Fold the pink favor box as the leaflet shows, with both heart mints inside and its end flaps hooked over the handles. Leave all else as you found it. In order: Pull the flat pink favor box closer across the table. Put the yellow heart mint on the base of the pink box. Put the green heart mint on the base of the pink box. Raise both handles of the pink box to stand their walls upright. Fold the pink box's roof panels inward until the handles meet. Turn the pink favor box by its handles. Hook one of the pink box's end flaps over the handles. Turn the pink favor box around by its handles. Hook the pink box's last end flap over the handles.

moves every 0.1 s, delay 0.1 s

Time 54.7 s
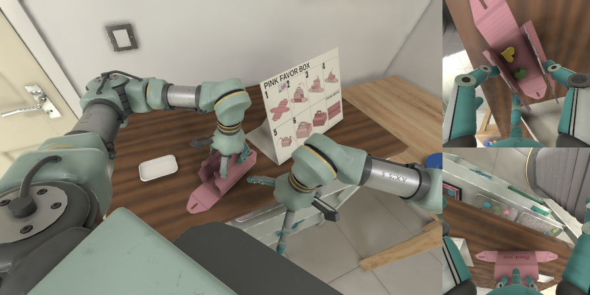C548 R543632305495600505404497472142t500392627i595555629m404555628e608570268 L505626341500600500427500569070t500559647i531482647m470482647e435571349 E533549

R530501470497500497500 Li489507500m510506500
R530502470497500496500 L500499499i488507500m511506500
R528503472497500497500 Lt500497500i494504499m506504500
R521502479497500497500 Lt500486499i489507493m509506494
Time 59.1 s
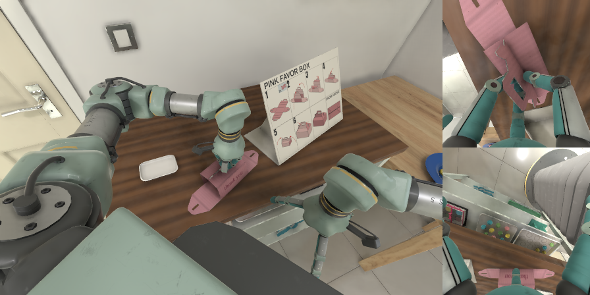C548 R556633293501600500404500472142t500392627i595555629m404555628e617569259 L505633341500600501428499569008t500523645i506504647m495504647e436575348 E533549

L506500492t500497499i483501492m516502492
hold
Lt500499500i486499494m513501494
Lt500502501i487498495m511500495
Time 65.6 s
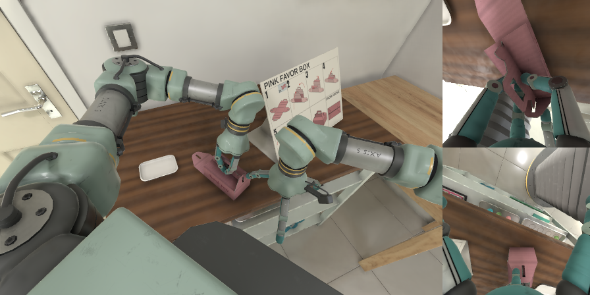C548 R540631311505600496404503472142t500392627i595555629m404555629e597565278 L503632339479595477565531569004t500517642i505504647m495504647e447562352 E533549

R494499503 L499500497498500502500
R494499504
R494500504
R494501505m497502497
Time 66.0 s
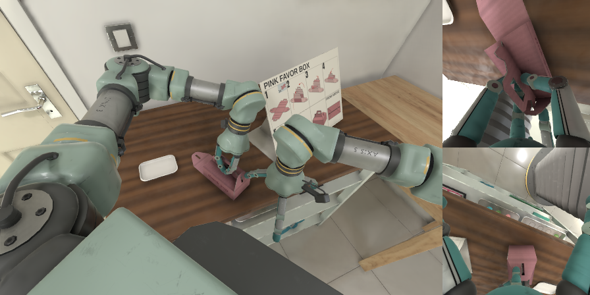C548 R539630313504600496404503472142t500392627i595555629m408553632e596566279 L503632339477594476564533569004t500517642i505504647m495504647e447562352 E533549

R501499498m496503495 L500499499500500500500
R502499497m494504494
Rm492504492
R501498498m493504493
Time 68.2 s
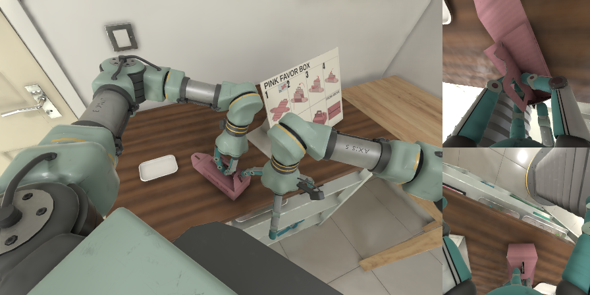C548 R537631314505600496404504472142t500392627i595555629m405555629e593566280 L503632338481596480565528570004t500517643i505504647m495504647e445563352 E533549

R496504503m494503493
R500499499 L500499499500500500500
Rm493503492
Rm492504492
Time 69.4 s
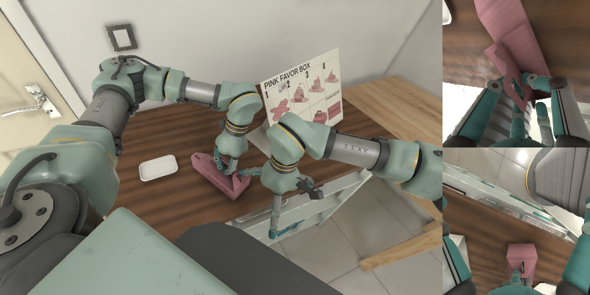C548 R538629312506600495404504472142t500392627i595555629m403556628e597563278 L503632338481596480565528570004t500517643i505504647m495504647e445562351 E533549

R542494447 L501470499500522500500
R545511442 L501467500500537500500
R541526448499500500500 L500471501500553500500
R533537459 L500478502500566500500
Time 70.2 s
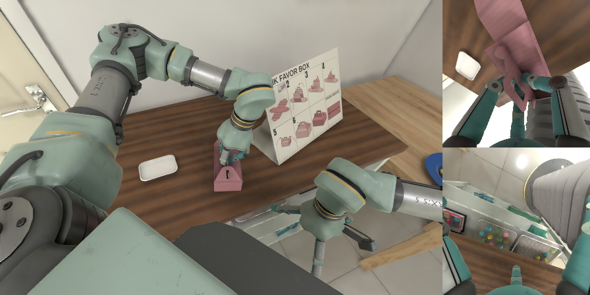C548 R557640290506600494404504472142t500392627i595555629m408553633e615572261 L502620341473596505595527483004t500517643i505504647m495504647e452544352 E533549

R495512503 L502498501500584500500
L503498500500583500500
L503498499500584500500
L504498498500583500500
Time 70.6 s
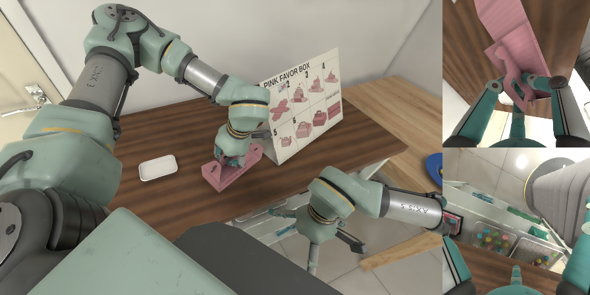C548 R556644291506600494404504472142t500392627i595555629m408553633e614574262 L503620342487596524547527416004t500517643i505504647m495504647e449537351 E533549

L504498498500581500500
L503499497500577500500
L503498497500567500500
L502498497500555500500
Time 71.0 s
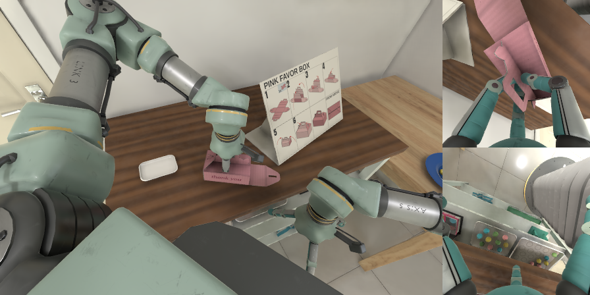C548 R556644291506600494404504472142t500392627i595555629m408553633e614574262 L505620342509596526469527409004t500517643i505504647m495504647e439534349 E533549

L502498497500538500500
L501498498501522500500
L501499498
hold
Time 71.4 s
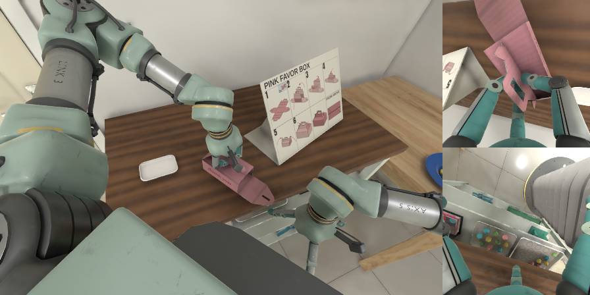C548 R556644291506600494404504472142t500392627i595555629m408553633e614574262 L506619341518596520436527428004t500517643i505504647m495504647e434534348 E533549

L500499498500501500500
hold
hold
L500499498
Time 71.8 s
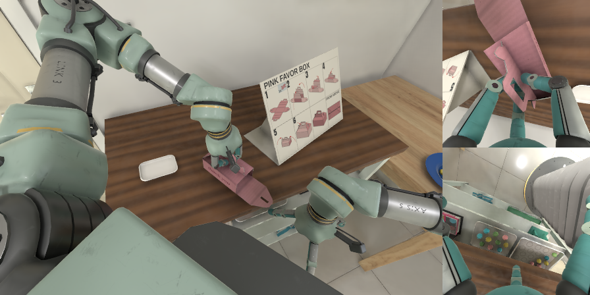C548 R556644291506600494404504472142t500392627i595555629m408553633e614574262 L506620341519596520435527429004t500517643i505504647m495504647e434534348 E533549

R497499502 L500503498
R493500506501500501500 L500509499
R492500508 L500517499
R492499508 L500523499
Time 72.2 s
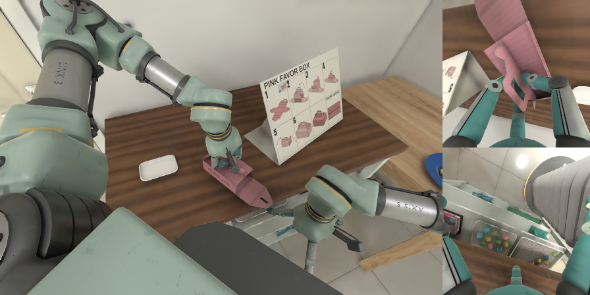C548 R554644292505600495404504472142t500392627i595555629m408553633e612575263 L506622341519596520435527429004t500517643i505504647m495504647e434535349 E533549

R494496506 L500525499
R494491505 L500525498
R493485505m496502495 L500520498
R491479506m495502495 L500515498
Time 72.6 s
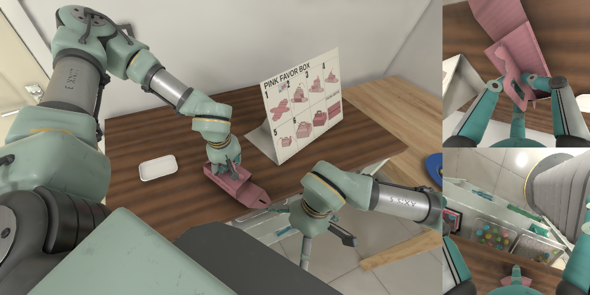C548 R553643294505600495404504472142t500392627i595555629m409553633e611574265 L506630341519596520435527429004t500517643i505504647m495504647e436540350 E533549

R486475509m496502495 Le500510502
R480472511m496502495
R474473514
R469477515
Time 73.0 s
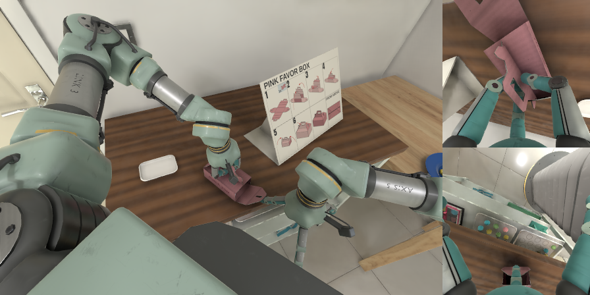C548 R547635298505600495404504472142t500392627i595555629m408553633e607569270 L506632341519596520435527429004t500517643i505504647m495504647e436543350 E533549

R468482517m496503495
R469488517m495503494
R474492515m495503492
R481495513m494503491
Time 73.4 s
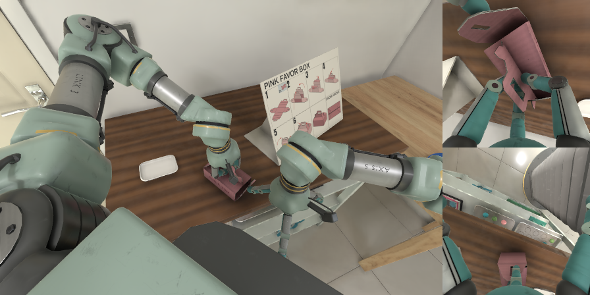C548 R538631303505600495404504472142t500392627i595555629m408553633e599567277 L506632341519596520435527429004t500517643i505504647m495504647e436543350 E533549

R486497510m496502495
R490498508m498501497
R493499505m498502496
Rm496502495
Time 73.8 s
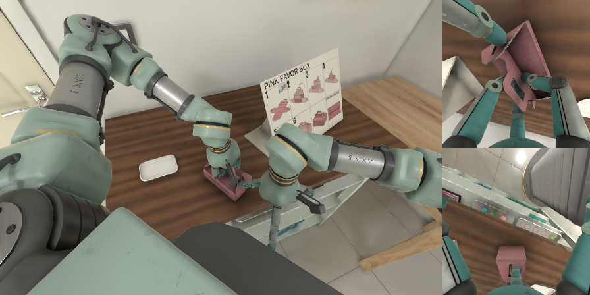C548 R534631306505600495404504472142t500392627i595555629m408553633e595567279 L506632341519596520435527429004t500517643i505504647m495504647e436543350 E533549

Rm495503493
Rm495503491
Rm494504490
Rm493504488
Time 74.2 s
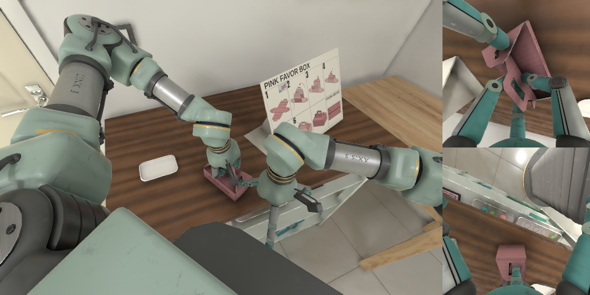C548 R534631307505600495404503472142t500392627i595555629m407554632e594567280 L506632341519596520435527429004t500517643i505504647m495504647e436543350 E533549

Rm491505485
Rm491506484
Rm491506483
Rm493504486
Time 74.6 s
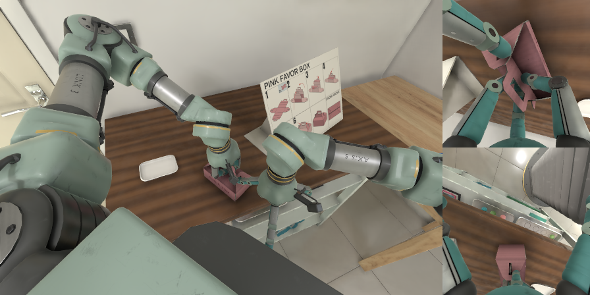C548 R534631307505600495404503472142t500392627i595555629m400558623e594567280 L506632341519596520435527429004t500517643i505504647m495504647e436543350 E533549

Rm496502489
Rm497501492
R499499500m498501492
R498500502m498501492
R496500503m498501492
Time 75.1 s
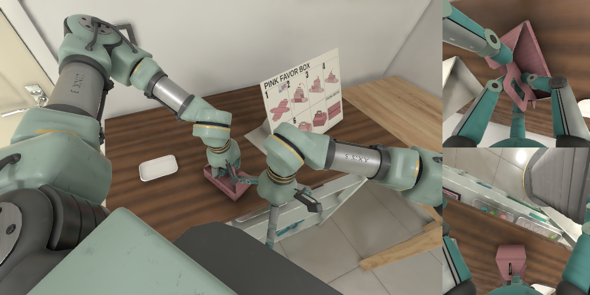C548 R534631307505600495404503472142t500391627i595555629m397560620e594567280 L506632341519596520435527429004t500517643i505504647m495504647e436543350 E533549

R496501504m498501492
R495502504m498501492
R495503504m498501492
R495504503m498501492
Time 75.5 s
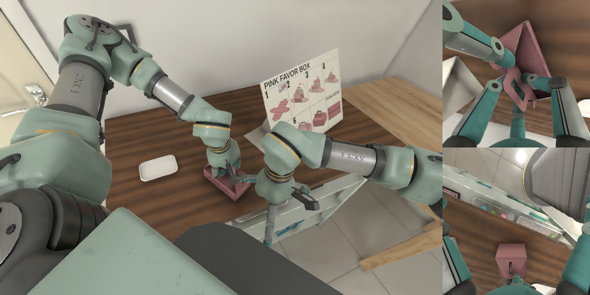C548 R533631308505600495404503472142t500391627i595555629m397560621e592567281 L506632341519596520435527429004t500517643i505504647m495504647e436543350 E533549

R496503502m498501492
Rm498501492 L501499498
Rm497501492
R500499499500500500500m497501491 L500499499
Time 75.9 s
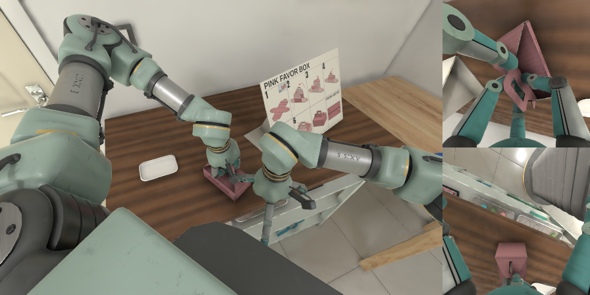C548 R532632310504600496404503472142t500391627i595555629m398559621e592568281 L506632342518596520435527429004t500517643i505504647m495504647e436543350 E533549

Rm497501491
R500499499499500499500m497501491
Rm497501491
Rm497501491
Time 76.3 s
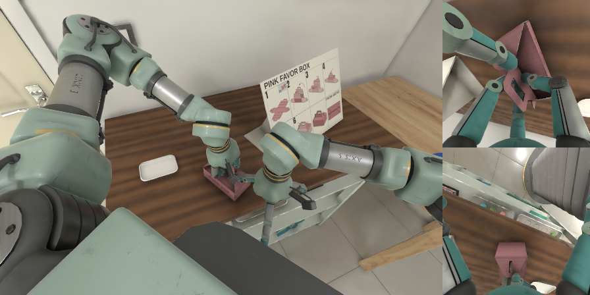C548 R532632309504600496404502472142t500391627i595555629m398559622e592568281 L506632342519596520435527429004t500517643i505504647m495504647e436543350 E533549

Rm497501491
Rm497501491 Li470513476m530513476
R503495495499500498500m497501491 Lt500491496i475510480m525510480
R507487490m497501491 Lt500499500i493500492m507500492
R515478482498500498500m497501491 L500498498t500507503i513488499m485487500
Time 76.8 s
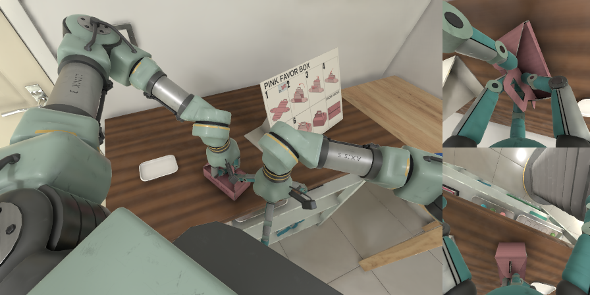C548 R532631309505600496404503471142t500391627i595555629m397559620e592567281 L506632342519596520435527429004t500517643i505504647m495504647e436543350 E533549

R524470474m503499501 L500496498t500509504i517486499m482486500
R533465466499500499500m507497507 L501494498t500511504i517486501m483487501
R539462462m507497508 L500494498t500511504i510491501m491491500
R539463462 L500488498t500510503m496495500
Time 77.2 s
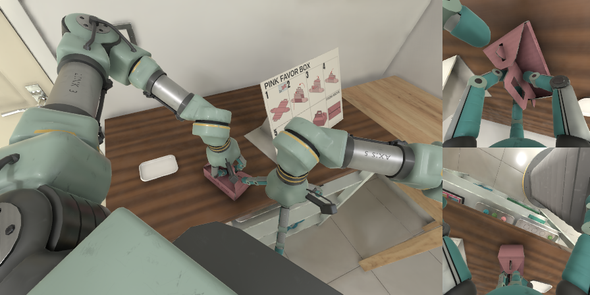C548 R540622300506600495404504471142t500391627i595555629m404555629e601560276 L506631341519596520435527429033t500525646i521489646m478489646e436542350 E533549

R536467464 L500480498
R529474470 L499467500t500503501
R522480477 L498454501t500497499
R514487484m499501498 L496444504t500496499
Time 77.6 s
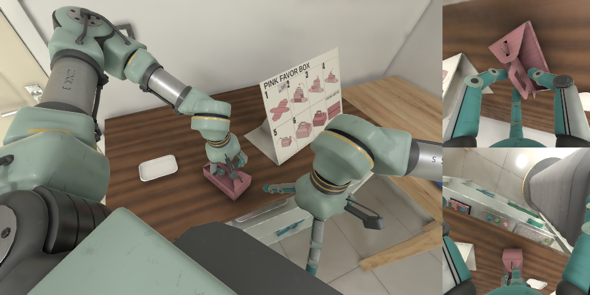C548 R550613291506600495404504471142t500391627i595555629m406555631e611554268 L505623342519596520435527429039t500531648i522487646m477487646e433537349 E533549

L492438507t500496499
L486438512
L480441517
L476451520
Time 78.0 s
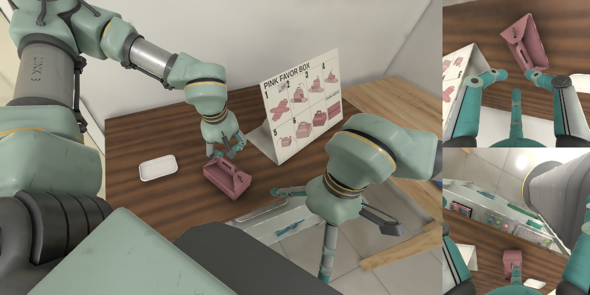C548 R552612289506600495404504471142t500391627i595555629m408554633e613553266 L502605345519596520435528429037t500527647i522487646m477487646e424528343 E533549

L475463521
L479476517
hold
hold
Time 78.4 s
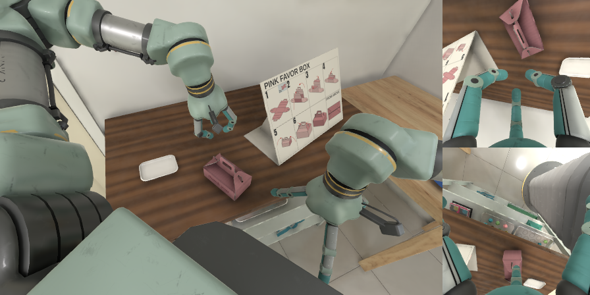C548 R552611289506600494404504471142t500391627i595555629m408553633e613553266 L496596351519596520435527429037t500527647i522487646m477487646e415526339 E533549

hold
hold
hold
hold
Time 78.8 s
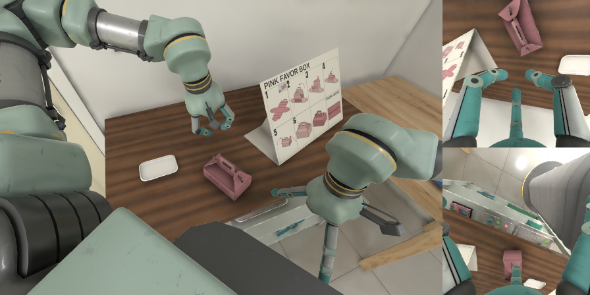C548 R552612289506600494404504471142t500391627i595555629m408553633e613553266 L495596352519596520435527429037t500527647i522487646m477487646e415526338 E533549

hold
L500499499
L500499499
hold
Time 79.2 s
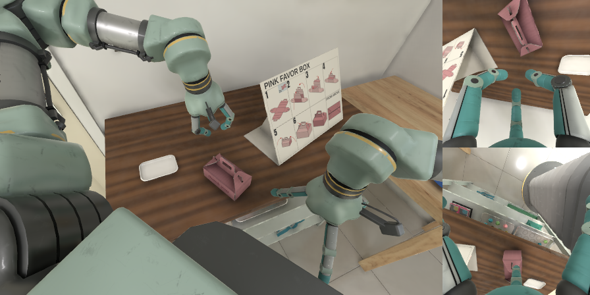C548 R552612289506600494404504471142t500391627i595555629m408553633e613553266 L495596352519596520435527429037t500527647i522487646m477487646e415526338 E533549

L500499499
hold
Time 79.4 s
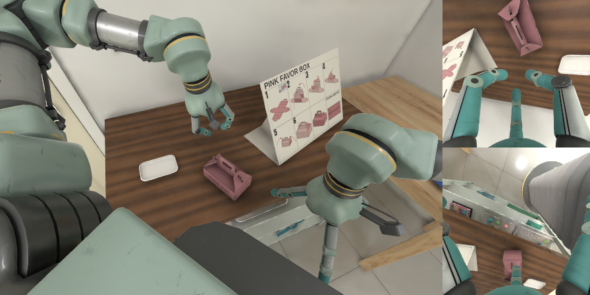C548 R552612289506600494404504471142t500391627i595555629m408553633e613553266 L495596352519596520435527429037t500527647i522487646m477487646e415526338 E533549

hold
hold
hold
hold
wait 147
done
